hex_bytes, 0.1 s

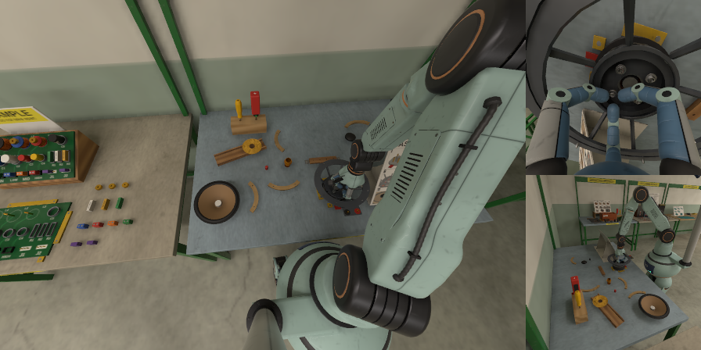R 346 687 309, 10 99 -8, 16 6 98, 16, tips 0 -16 133, 14 8 133, -14 8 133. Base. Camera 751, 0 87 48, 100 0 0

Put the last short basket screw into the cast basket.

7EF7F6759800800800E28800800800800800800800800800800800800
